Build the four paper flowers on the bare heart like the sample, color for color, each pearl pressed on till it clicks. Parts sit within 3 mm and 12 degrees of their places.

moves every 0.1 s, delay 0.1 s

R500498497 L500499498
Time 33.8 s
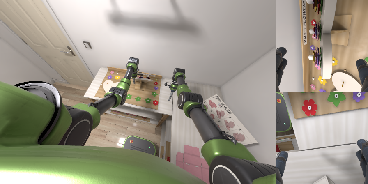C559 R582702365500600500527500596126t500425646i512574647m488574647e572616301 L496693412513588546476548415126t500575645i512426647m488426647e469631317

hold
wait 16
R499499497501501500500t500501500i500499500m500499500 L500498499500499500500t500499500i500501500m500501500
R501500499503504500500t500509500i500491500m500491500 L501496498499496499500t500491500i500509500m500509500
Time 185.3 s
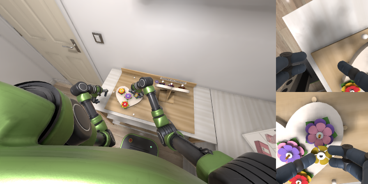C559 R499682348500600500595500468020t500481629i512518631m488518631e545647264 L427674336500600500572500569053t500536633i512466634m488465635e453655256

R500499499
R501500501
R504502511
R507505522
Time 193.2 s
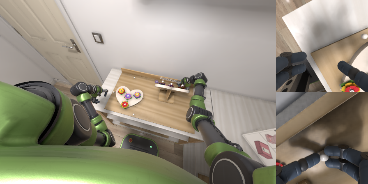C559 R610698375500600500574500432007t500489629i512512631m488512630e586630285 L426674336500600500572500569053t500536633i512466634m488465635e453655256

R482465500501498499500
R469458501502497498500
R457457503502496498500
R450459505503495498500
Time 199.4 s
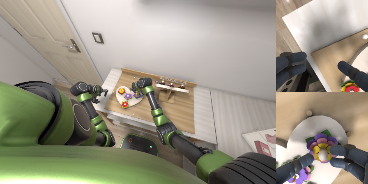C559 R500686355500600500586500449026t500478629i512521631m488521631e545646265 L427674336500600500572500569053t500536633i512466634m488465635e453655256

R499484500
R491488505
R484494509
R481501511
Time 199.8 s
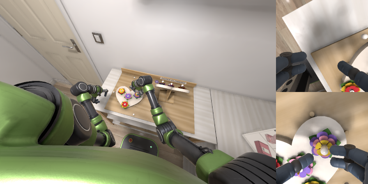C559 R498682356500600500586500449026t500478629i512521631m488521631e544645267 L427674336500600500572500569053t500536633i512466634m488465635e453655256

R484507508
R490511505
R496513501
R500513499
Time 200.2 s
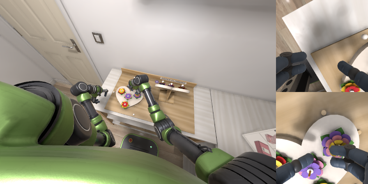C559 R493685359500600500586500449026t500478629i512521631m488521631e541643270 L427674336500600500572500569053t500536633i512466634m488465635e453655256

R501513499
R501514499
R502518498m500501501
R502520498
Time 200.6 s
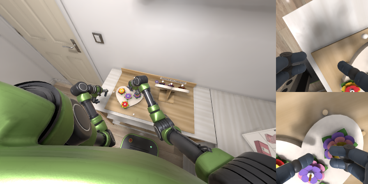C559 R493688360501600501586499449026t500478629i512520629m488520629e541643272 L427674336500600500572500570053t500536633i512466634m488465635e453655257

R503522498
R503522498i500501503m500502503
R503521498i500501504m500502504
R503511498m500502505
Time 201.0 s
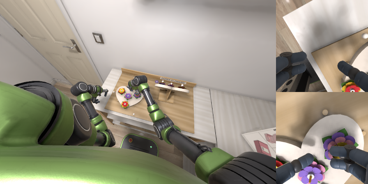C559 R493688361502600500586498448026t500478629i512521628m488520628e540642273 L427674337500600500572500569053t500536633i512466634m488465635e453656258

R503501497500499503500i500501505m500502506
R503494497
R503488496i500502504
R505482487m500503503
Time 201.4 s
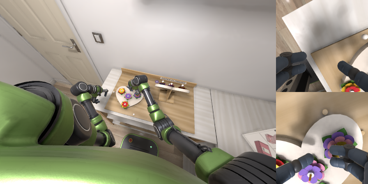C559 R493687359502600499586498449026t500478629i512521632m488520632e540642271 L427674336500600500572500569053t500536633i512466634m488465635e453655256

R506479478i500500499m500501500
R505484479i500499497m500499498
Rm500499497
hold
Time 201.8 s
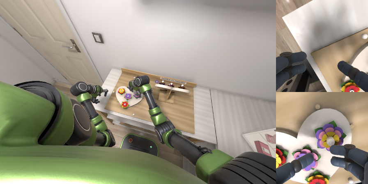C559 R494681354500600501586500449027t500478629i512521631m488521632e542645267 L427674336500600500572500569053t500536633i512466634m488465635e453655256

hold
hold
R507492507500500498500t500496500i500504500m500504500
R515484515499500495500t500488502i500513502m500512502
